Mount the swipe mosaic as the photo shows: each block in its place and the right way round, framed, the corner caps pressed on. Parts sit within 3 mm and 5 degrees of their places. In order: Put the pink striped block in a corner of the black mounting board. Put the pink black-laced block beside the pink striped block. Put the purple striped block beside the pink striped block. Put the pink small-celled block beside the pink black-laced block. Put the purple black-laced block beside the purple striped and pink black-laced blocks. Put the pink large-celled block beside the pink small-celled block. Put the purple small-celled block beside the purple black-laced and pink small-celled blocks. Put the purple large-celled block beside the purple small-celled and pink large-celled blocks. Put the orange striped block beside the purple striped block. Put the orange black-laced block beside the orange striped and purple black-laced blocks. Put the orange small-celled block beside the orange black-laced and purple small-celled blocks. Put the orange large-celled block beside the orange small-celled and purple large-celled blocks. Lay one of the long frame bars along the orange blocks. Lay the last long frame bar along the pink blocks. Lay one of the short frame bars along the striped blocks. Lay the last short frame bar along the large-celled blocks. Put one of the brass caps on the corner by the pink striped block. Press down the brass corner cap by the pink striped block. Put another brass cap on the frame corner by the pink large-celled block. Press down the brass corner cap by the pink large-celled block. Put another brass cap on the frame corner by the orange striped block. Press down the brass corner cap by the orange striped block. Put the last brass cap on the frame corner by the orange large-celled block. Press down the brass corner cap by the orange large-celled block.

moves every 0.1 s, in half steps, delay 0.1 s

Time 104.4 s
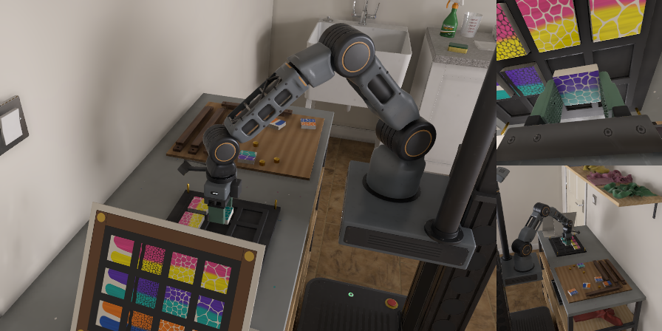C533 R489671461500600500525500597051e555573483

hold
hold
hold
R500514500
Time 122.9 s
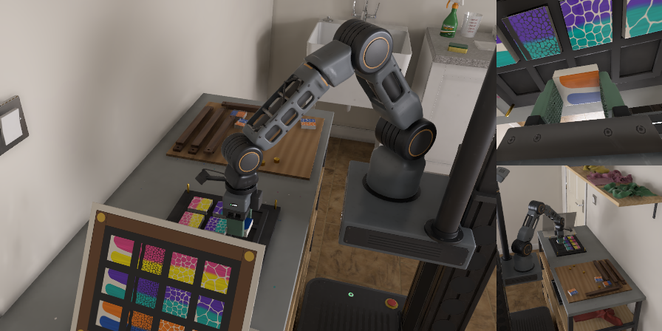C533 R500668446500600500527500596051e562568479

R478514404
R481514413500496500500
R485514431
R490514452
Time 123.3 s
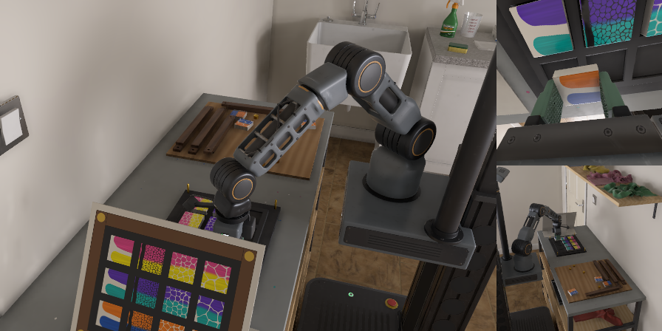C533 R496671426500600500524500597051e558577468

R495508477
hold
hold
hold
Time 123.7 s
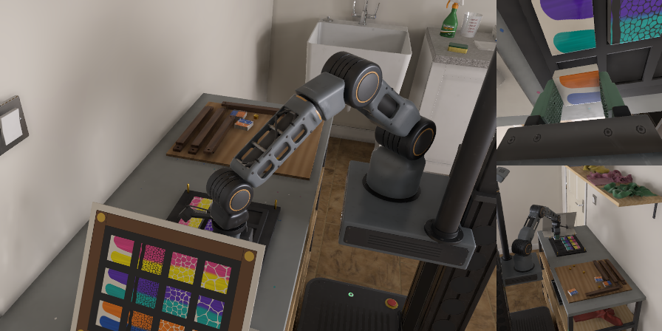C533 R495673422500600500524500597051e556581464

hold
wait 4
R500512500
R500524500
R502528500
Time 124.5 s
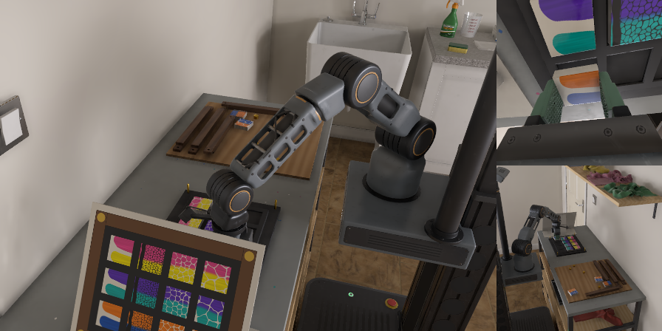C533 R495674422499600500524500597051e556582464

R502520502500500500510
R500510500500500500507
hold
hold
